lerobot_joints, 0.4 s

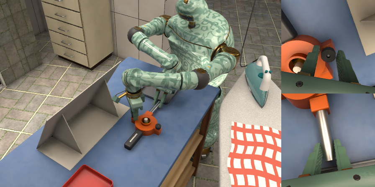R joints 124 -11 -95 85 -139 92 -126, 563 176 840, 53 19 -83, 33 -94 0, 24. L joints 122 18 -88 49 -131 125 148, 714 187 870, 0 1 -100, -34 -94 -1, 33. Torso joints 103. Base. Camera 1200 868 1722, -46 -60 -66, -79 61 0
{"right_j1.pos": 124.5, "right_j2.pos": -11.3, "right_j3.pos": -95.2, "right_j4.pos": 85.0, "right_j5.pos": -138.7, "right_j6.pos": 91.6, "right_j7.pos": -125.5, "right_grip.pos": 21, "left_j1.pos": 121.6, "left_j2.pos": 17.8, "left_j3.pos": -87.5, "left_j4.pos": 49.1, "left_j5.pos": -130.9, "left_j6.pos": 124.6, "left_j7.pos": 148.4, "left_grip.pos": 30, "t1.pos": 103.4, "forward.pos": 0.0, "left.pos": 0.0, "turn_left.pos": 0.0}

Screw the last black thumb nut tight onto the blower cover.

{"right_j1.pos": 124.4, "right_j2.pos": -11.3, "right_j3.pos": -95.2, "right_j4.pos": 85.2, "right_j5.pos": -139.0, "right_j6.pos": 91.5, "right_j7.pos": -125.1, "right_grip.pos": 0, "left_j1.pos": 121.5, "left_j2.pos": 18.2, "left_j3.pos": -87.1, "left_j4.pos": 49.8, "left_j5.pos": -130.9, "left_j6.pos": 124.2, "left_j7.pos": 149.0, "left_grip.pos": 0, "t1.pos": 103.4, "forward.pos": 0.0, "left.pos": 0.1, "turn_left.pos": 0.0}
